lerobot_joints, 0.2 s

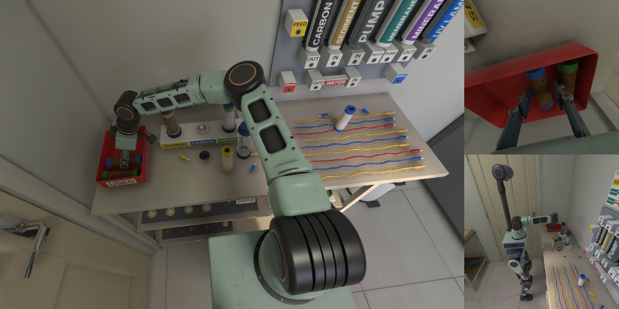R joints -1 87 71 81 -77 48 -15, 477 476 44, -1 41 -91, -100 -3 0, 49. Torso joints 440. Base. Head -8 57. Camera -10 126 743, 54 -7 -84, -13 -99 0
{"j1.pos": -0.7, "j2.pos": 86.7, "j3.pos": 71.1, "j4.pos": 81.0, "j5.pos": -77.1, "j6.pos": 48.1, "j7.pos": -14.9, "grip.pos": 36, "t1.pos": 440.3, "forward.pos": 0.0, "left.pos": 0.0, "turn_left.pos": 0.0, "pan.pos": -7.5, "tilt.pos": 57.0}

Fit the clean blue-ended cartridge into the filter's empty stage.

{"j1.pos": 2.3, "j2.pos": 82.6, "j3.pos": 74.0, "j4.pos": 84.7, "j5.pos": -75.1, "j6.pos": 51.6, "j7.pos": -14.8, "grip.pos": 47, "t1.pos": 440.2, "forward.pos": 0.1, "left.pos": 0.1, "turn_left.pos": 0.0, "pan.pos": -7.5, "tilt.pos": 56.9}
